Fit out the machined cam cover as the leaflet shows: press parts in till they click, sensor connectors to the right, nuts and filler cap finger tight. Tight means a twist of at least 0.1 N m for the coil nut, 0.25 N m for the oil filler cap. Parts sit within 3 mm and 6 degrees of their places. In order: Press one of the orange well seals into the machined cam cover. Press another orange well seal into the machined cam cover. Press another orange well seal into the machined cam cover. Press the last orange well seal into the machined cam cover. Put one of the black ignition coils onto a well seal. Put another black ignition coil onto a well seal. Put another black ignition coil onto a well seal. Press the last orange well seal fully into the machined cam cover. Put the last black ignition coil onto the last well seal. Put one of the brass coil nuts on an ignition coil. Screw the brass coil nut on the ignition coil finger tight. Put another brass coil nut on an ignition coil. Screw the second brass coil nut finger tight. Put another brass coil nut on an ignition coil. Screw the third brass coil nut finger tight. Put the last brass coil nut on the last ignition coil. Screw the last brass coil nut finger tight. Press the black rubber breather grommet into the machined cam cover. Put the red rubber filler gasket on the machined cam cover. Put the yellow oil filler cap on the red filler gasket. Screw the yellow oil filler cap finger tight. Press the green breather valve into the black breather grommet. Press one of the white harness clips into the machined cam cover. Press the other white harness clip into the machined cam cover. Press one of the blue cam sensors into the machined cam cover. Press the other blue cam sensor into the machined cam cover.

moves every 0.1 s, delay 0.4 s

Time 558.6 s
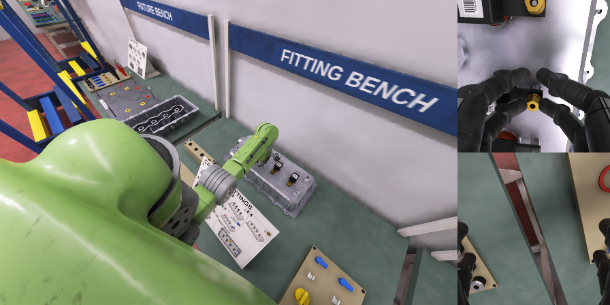C553 R608662174500600500456500590126t518426647i518574647m482574647r482426647e540615208 L541678364509599509427513432003t519509647i518490647m482486647r482513647e486611299 E538553

L494500496504537503500t500478487i500531479m500534480r500465479
L492500496505552505500t500478486i500532478m500535479r500465478
L490500498506557506500
L490499500506558506500i500531479
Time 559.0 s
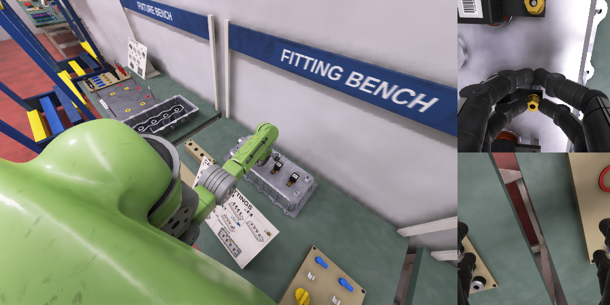C553 R608662174500600500456500590126t518426647i518574647m482574647r482426647e540615208 L541679364509599509425513435000t519506646i518494646m482487646r482512646e486611299 E538553

L491499501506559506500t500479487
L492499503506559506500
L492499505506558506500
L494498506506558506500
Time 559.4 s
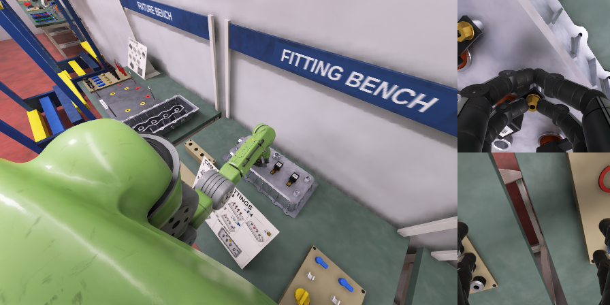C553 R608662174500600500456500590126t518426647i518574647m482574647r482426647e540615208 L537679363509599510401509507000t519504645i518495645m482488646r482510646e484614296 E538553

L496498507506558506500
L497498508506558505500r500465478
L499498508506559505500
L502498508507558506500
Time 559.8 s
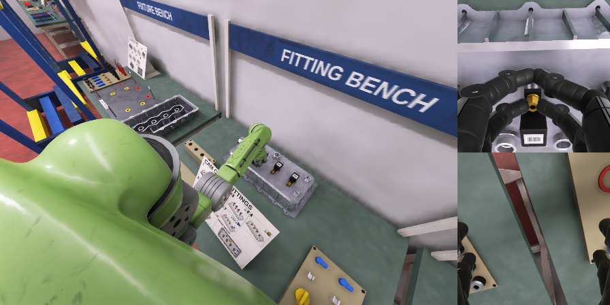C553 R608662174500600500456500590126t518426647i518574647m482574647r482426647e540615207 L534679365510599510443497582000t519504645i518495645m482488646r482511646e482617296 E538553

L503497507507558506500
L503498505505545504500
L502498502502521502500r500464477
L500499499501505500500
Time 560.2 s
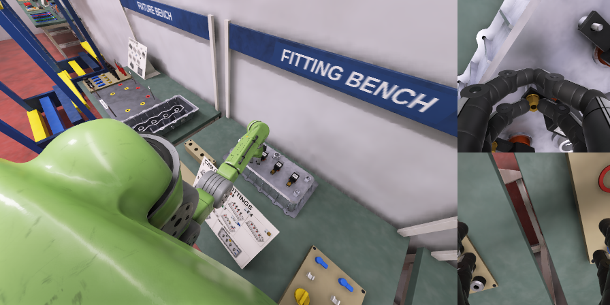C553 R608662174500600500456500590126t518426647i518574647m482574647r482426647e540615207 L533679369510599509529488595000t519504645i518495645m482489645r482511647e483620299 E538553

hold
hold
Lt500482489i500528482m500530483r500467480
Lt500493495i500514492m500517492r500481490
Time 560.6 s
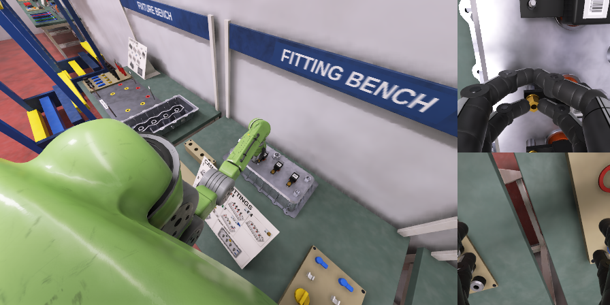C553 R608662174500600500456500590126t518426647i518574647m482574647r482426647e540615207 L535679371510599509573486567000t519504645i518495645m482489645r482512647e485621301 E538553

Lt500507501i500496500m500501500r500498498
Lt500511502i500489502m500495502r500504500
Li500489502m500494502r500504500
Lm500495501
hold
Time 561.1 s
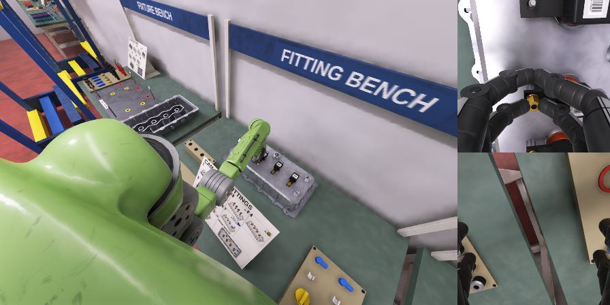C553 R608662174500600500456500590126t518426647i518574647m482574647r482426647e540615207 L535679371510599510573486567000t519506645i518495645m482489645r482512647e485621301 E538553

L499499500m500499500r500503500
L498500498499487499500m500501500
L496500495496463497500
L495501492494447495500
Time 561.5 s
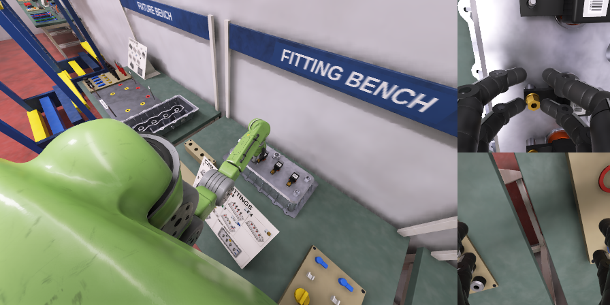C553 R608662174500600500456500590126t518426647i518574647m482574647r482426647e540615208 L535679371511599510573486567015t518516647i518484647m482483647r482515647e484621301 E538553

L497501491495442494500
L499501491495442494500r500499500
L501500491494442494500
L503499491494442494500
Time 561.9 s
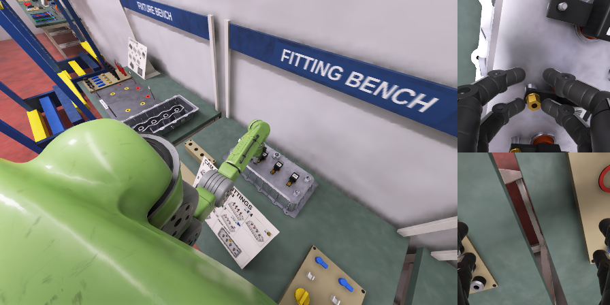C553 R608662174500600500456500590126t518426647i518574647m482574647r482426647e540615208 L534679370510599510543487589016t519516647i518484647m482484647r482517646e484621300 E538553

L504499492494442494500
L505500494494442494500
L507500495494442494500
L508499497494442494500
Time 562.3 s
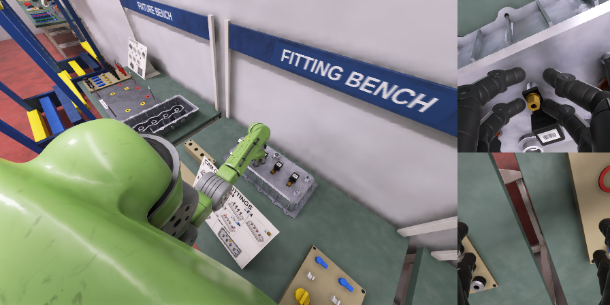C553 R608662174500600500456500590126t518426647i518574647m482574647r482426647e540615208 L534679366510599511457495590016t519516647i518484647m482484647r482517647e482619297 E538553

L508498499494442494500
L508498501494442494500
L507498502494442494500
Re500499500 L505498502496455495500t500494500i500505500m500505500r500495500e504497505
